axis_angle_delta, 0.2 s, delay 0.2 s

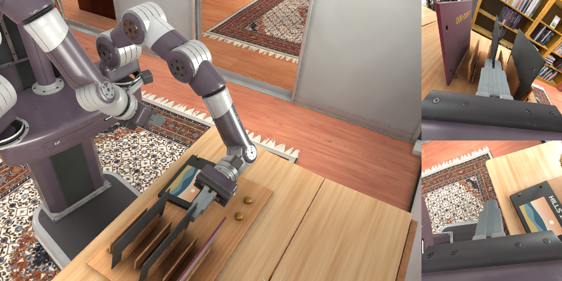R 303 124 164, -1 71 -71, 100 2 0, 0. L 545 13 82, 16 -98 -10, -94 -18 28, 2. Base. Camera 922 -336 741, -52 56 -65, 73 69 1

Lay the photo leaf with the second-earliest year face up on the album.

right position: 0.0 0.0 0.0; gripper: 0.0
left position: 0.0 0.3 0.3; rotation: 0.21 -0.48 0.85 0.2; gripper: 0.0
base: 0.0 0.0 0.0
